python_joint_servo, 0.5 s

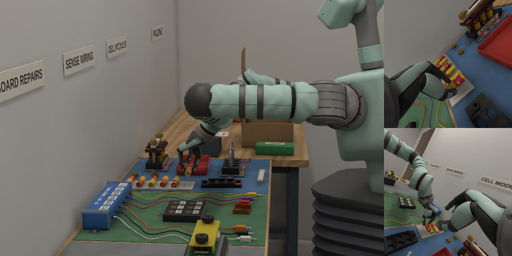R joints 72 40 -42 83 135 -59 -17, 555 25 206, -17 62 -77, 31 77 56, 19, tips 13 17 104, 13 61 105, 5 37 62. L joints 91 59 -88 108 78 -93 138, 567 184 56, 3 -6 -100, -87 -49 1, 5, tips 13 -27 104, 13 -52 105, 5 -37 57. Torso joints 188. Base. Camera -609 1670 588, 60 -77 -21, -79 -61 -2
right.servo_j([1.257, 0.690, -0.728, 1.445, 2.358, -1.023, -0.289])
right.gripper.move(0.019)
right.move_thumb(0.013, 0.017, 0.104)
right.move_index(0.013, 0.061, 0.105)
right.move_middle(0.005, 0.037, 0.062)
left.servo_j([1.587, 1.024, -1.530, 1.892, 1.353, -1.628, 2.411])
left.gripper.move(0.005)
left.move_thumb(0.013, -0.027, 0.104)
left.move_index(0.013, -0.052, 0.105)
left.move_middle(0.005, -0.037, 0.057)
torso.move(0.188)
base.move(0.000, 0.000, 0.000)

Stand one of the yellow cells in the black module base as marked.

right.servo_j([1.250, 0.678, -0.733, 1.445, 2.345, -1.012, -0.294])
left.servo_j([1.444, 1.177, -1.312, 2.128, 1.023, -1.199, 2.465])
left.gripper.move(0.000)
left.move_thumb(0.014, -0.038, 0.101)
left.move_index(0.014, -0.042, 0.101)
left.move_middle(0.005, -0.037, 0.054)
